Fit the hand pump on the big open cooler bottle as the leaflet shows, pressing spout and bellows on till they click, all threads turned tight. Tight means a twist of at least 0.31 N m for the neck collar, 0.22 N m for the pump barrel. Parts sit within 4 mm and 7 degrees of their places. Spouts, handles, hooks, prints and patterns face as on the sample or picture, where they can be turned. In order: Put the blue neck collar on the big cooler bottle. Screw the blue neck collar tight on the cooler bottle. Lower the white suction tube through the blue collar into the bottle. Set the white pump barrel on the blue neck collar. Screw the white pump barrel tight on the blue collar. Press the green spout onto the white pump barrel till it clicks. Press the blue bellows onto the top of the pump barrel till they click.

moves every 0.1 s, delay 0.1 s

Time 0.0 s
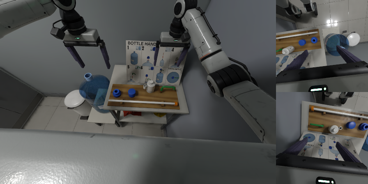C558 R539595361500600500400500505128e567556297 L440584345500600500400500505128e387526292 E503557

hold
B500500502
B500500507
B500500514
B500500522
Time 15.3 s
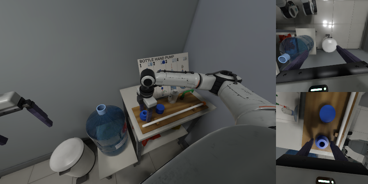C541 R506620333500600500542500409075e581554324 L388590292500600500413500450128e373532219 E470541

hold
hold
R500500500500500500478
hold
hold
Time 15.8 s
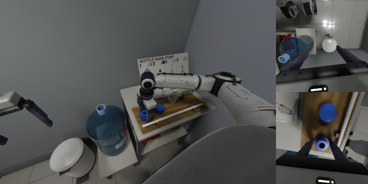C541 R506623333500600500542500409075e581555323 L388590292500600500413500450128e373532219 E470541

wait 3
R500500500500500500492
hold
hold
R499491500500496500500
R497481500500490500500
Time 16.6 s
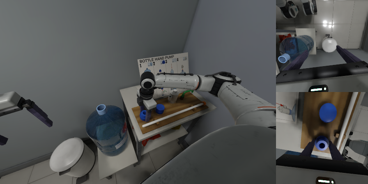C541 R506623333500600500542500409059e581555323 L388590292500600500413500450128e373532219 E470541

R491474501500481500500
R481471502500471500500
R468476503500466500500e467489513
R457484503500464500500
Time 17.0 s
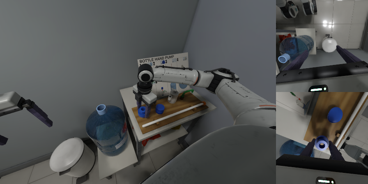C541 R502612333500600500566500425059e576552326 L388590292500600500413500450128e373532219 E470541

R450489504500463500500
R447491504501463500500
R446492504501463501500
R446493505501463501500
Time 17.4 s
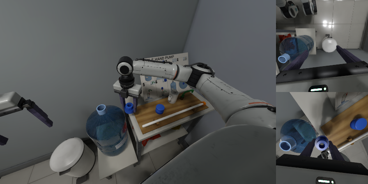C541 R481607335501600499596499472059e555549331 L388590292500600500413500450128e373532219 E470541

R446493505501463501500
R446492505501463501500
R448493505500464501500
R452495505500467501500
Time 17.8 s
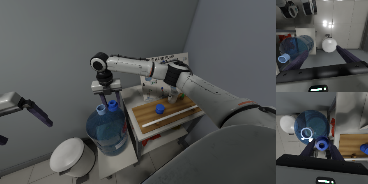C541 R457603336501600499596499528059e531545329 L388590292500600500413500450128e373532219 E470541

R463500504501475501500
R476504503501483502500
R489505502501492502500
R497504501
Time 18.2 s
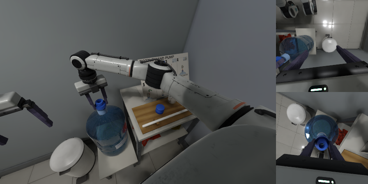C541 R441603338501600499578500563059e514542322 L388590292500600500413500450128e373532219 E470541

R500502501500500500500
R500501500
hold
hold
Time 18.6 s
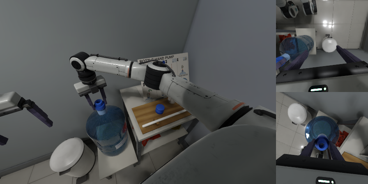C541 R440604338500600500577500564059e513543322 L388590292500600500413500450128e373532219 E470541

R501504501
R501508501
R501510501
R501509500
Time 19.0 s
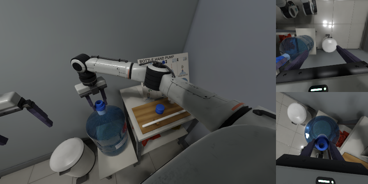C541 R440606338500600500577500564059e513544322 L388590292500600500413500450128e373532219 E470541

R500509500
R500508500
hold
R500502500
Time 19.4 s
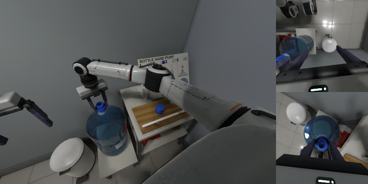C541 R440609338500600500577500564059e513546322 L388590292500600500413500450128e373532219 E470541

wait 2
R500502500500522500500e501500500
R500502500500545500500
R500502500500553500500
R500502500500553500500e501503500
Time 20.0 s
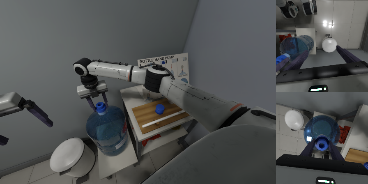C541 R440610338500600500593500536059e513546322 L388590292500600500413500450128e373532219 E470541

R500502500500553500500
R500502500500553500500
R500502500500553500500e501502500
R500502500500554500500
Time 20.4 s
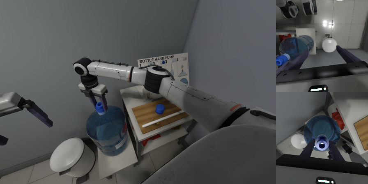C541 R440610338500600500591500458059e513548322 L388590292500600500413500450128e373532219 E470541

R500502500500554500500
R500502499500553500500
R500502499500553500500
R500502499500554500500e500501500
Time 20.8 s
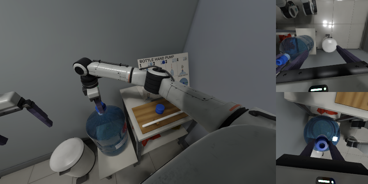C541 R440609338500600500533500406059e513549321 L388590292500600500413500450128e373532219 E470541

R500502499500554500500
R500502499500553500500
R500501499500553500500
R500501499500553500500
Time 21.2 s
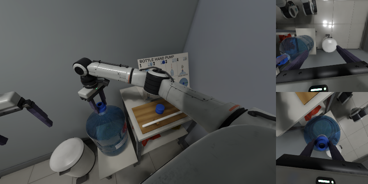C541 R440610338500600500455500411059e513550321 L388590292500600500413500450128e373532219 E470541

R500501499500553500500
R500501499500553500500
R500501499500553500500e499503499
R500501499500553500500
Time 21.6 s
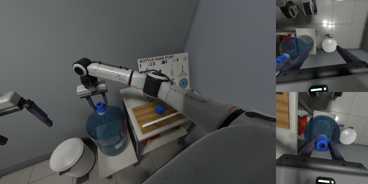C541 R440610338500600500404500471059e512552320 L388590292500600500413500450128e373532219 E470541

R500501500500553500500
R500501500500553500500
R500501500500553500500e499504498
R500501500500553500500
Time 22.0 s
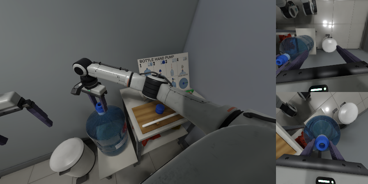C541 R440610338500600500413500549059e512554319 L388590292500600500413500450128e373532219 E470541

R500501500500552500500
R500501500500549500512
R500501500500531500500
hold
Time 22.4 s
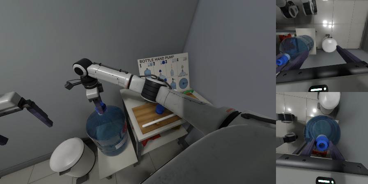C541 R440610338500600500473500596059e511557318 L388590292500600500413500450128e373532219 E470541

hold
hold
hold
R500499500
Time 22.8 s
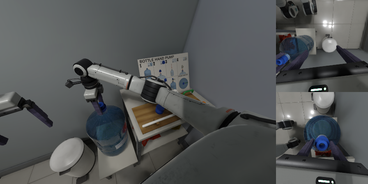C541 R440610338500600500482500598071e511557318 L388590292500600500413500450128e373532219 E470541

hold
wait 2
R500500500500478500500e502495503
R500500500500456500500
R500499500500448500500
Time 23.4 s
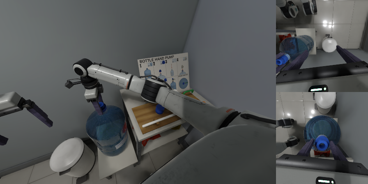C541 R440610338500600500469500595071e511556318 L388590292500600500413500450128e373532219 E470541

R500499500500447500500
R500499500500447500500
R500500500500447500500e502493503
R500500500500447500500
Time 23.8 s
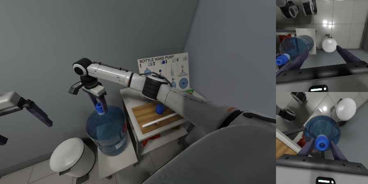C541 R440610338500600500410500544071e512554319 L388590292500600500413500450128e373532219 E470541

R500500500500447500500
R500500500500447500500
R500500500500447500500
R500500500500447499500
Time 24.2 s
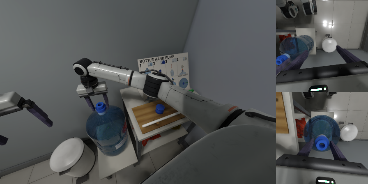C541 R440610338500600500406500465071e513552320 L388590292500600500413500450128e373532219 E470541

R500500500500447499500e500492501
R499500499500447500500
R500500500500448500500
R501500500500447500500
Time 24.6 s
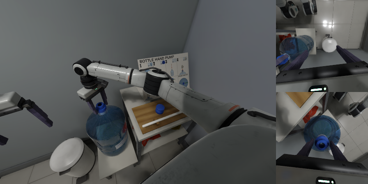C541 R440610338500600500461500408071e513550321 L388590292500600500413500450128e373532219 E470541

R500500501500447500500
R500500500500447500500
R500500500500451500500e500493502
R500500500500470500500
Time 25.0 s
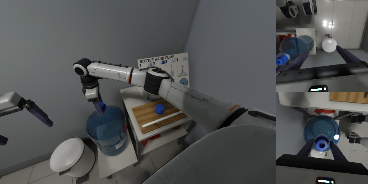C541 R440610338500600500539500408071e513549321 L388590292500600500413500450128e373532219 E470541

R500500500500490500500
R500500500
R500500500500500500482
hold
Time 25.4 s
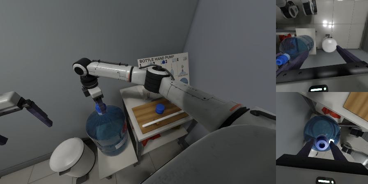C541 R440610338500600500563500422071e513547321 L388589292500600500413500450128e373531219 E470541

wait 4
R500500500500500500492
hold
hold
R500500500500523500500
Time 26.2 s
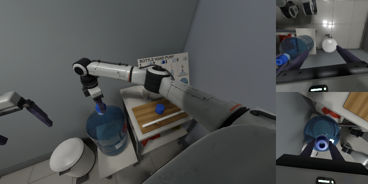C541 R440610338500600500563500422059e513547321 L388589292500600500413500450128e373531219 E470541

R500500500500546500500
R500500500500553500500
R500500500500554500500
R500500500500554500500
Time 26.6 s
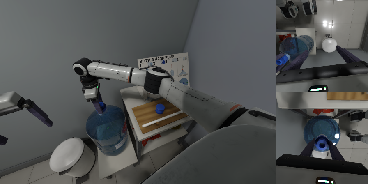C541 R440610338500600500513500401059e513548321 L388590292500600500413500450128e373531219 E470541

R500500499500554500500
R500500499500554500500e500502499
R500500499500554500500
R500500499500554500500
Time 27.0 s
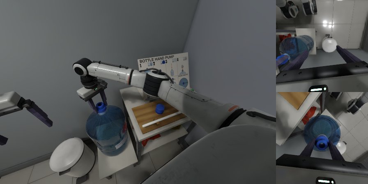C542 R440610338500600500436500423059e513551320 L388590292500600500413500450128e373532219 E470541

R500500499500554500500
R500500499500553500500e500503499
R500500499500554500500
R500500499500554500500
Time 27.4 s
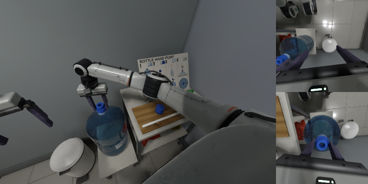C541 R440611338500600500400500494059e512553320 L388590292500600500413500450128e373532219 E470541

R500500499500554500500
R499500499500554500500e499504498
R499500499500554500500
R499500499500554500500
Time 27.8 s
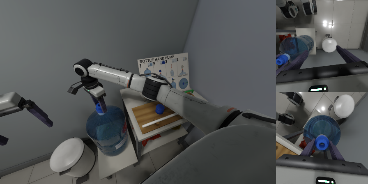C541 R440611338500600500428500569059e512555319 L388590292500600500413500450128e373532219 E470541

R499500499500550500512
R499500499500531500500
hold
R499500499500501500500
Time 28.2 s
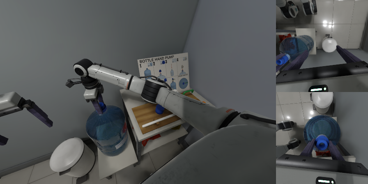C541 R440611338500600500487500599059e511557318 L388590292500600500413500450128e373532219 E470541

hold
hold
R500500501500477500500e502494503
R500500501500454500500
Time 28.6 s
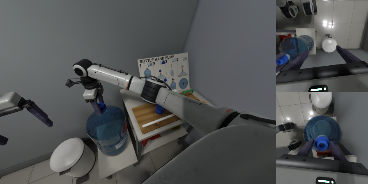C541 R440611338500600500488500599071e511557318 L388590292500600500413500450128e373532219 E470541

R501500501500447500500
R500500500500446500500
R500500500500446500500
R500500500500446500500
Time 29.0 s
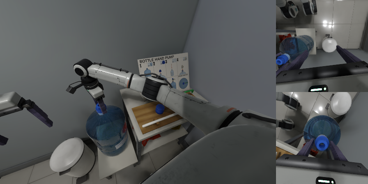C541 R440611338500600500424500565071e512555319 L388590292500600500413500450128e373532219 E470541

R500500500500446500500e502493503
R500500500500446500500
R500500500500446500500
R500500500500446500500
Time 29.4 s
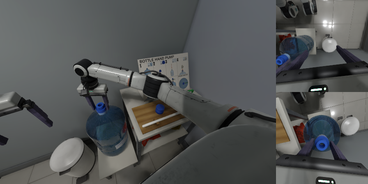C541 R440611338500600500401500488071e513553320 L388590292500600500413500450128e373532219 E470541

R500500500500446500500
R500500500500446500500e500493502
R500500500500446500500
R500500500500447500500
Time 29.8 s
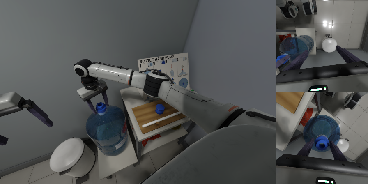C541 R440611338500600500442500419071e513551321 L388590292500600500413500450128e373532219 E470541

R500500500500447500500
R500500500501446500500
R500500500501446500500
R500500500500450500500e500493502
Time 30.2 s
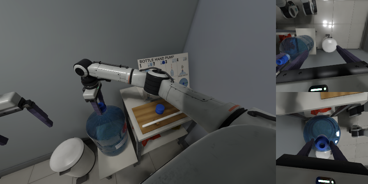C541 R440611338500600500519500402071e513550321 L388590292500600500413500450128e373532219 E470541

R500500500500469500500
R500499500500489500500
hold
R500500500500500500482
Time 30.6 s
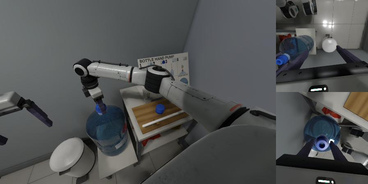C541 R440610338500600500563500422071e513547322 L388589292500600500413500450128e373531219 E470541

hold
hold
hold
hold
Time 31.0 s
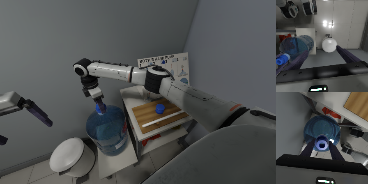C541 R440610338500600500563500423059e513547322 L388589292500600500413500450128e373531219 E470541

hold
R500500500500500500492
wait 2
R500500500500523500500
R500500500500546500500
R500500500500553500500
R500500500500554500500
